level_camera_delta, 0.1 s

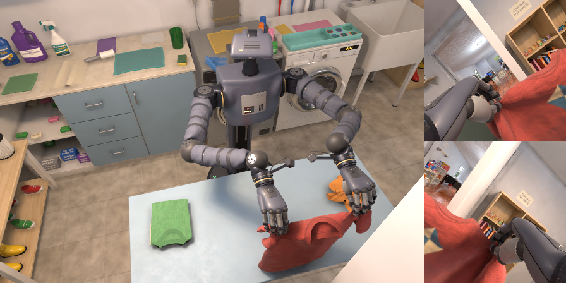R 159 851 380, 13 81 -57, 18 -58 -79, 0, tips 15 44 122, 22 56 126, 4 55 125, -12 49 122, -27 51 109. L 401 850 435, 12 81 -57, -18 59 79, 0, tips 17 -44 122, 23 -57 126, 5 -55 125, -12 -50 122, -28 -52 109. Base. Camera 1237, -5 75 66, 100 6 0

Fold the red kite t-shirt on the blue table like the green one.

R497501513501500501500t504524488i498482493m501492496r500501500l500500500 L497500513501500500500t502477488i497518493m500508496r500500500l500500500 B500500500
